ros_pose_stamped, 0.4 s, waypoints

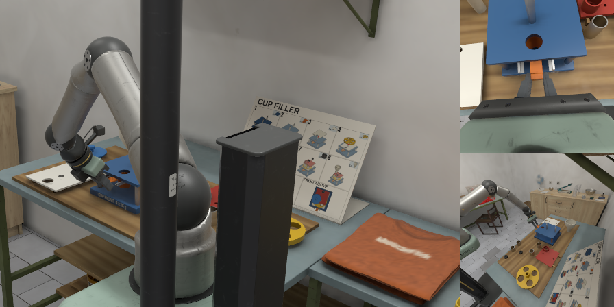R 622 -320 885, 0 -62 -79, -100 0 0, 23. Base. Camera -619 697 1590, 58 -73 -35, -77 -63 5
pose: {position: {x: 0.6216, y: -0.3203, z: 0.8850}, orientation: {x: 0.668, y: -0.669, z: 0.231, w: 0.231}}
gripper: {position: 0.0228}
base: {forward: 0.0000, left: 0.0000, turn_left: 0.000}

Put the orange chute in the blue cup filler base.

pose: {position: {x: 0.6216, y: -0.3203, z: 0.8850}, orientation: {x: 0.668, y: -0.669, z: 0.231, w: 0.232}}
gripper: {position: 0.0368}
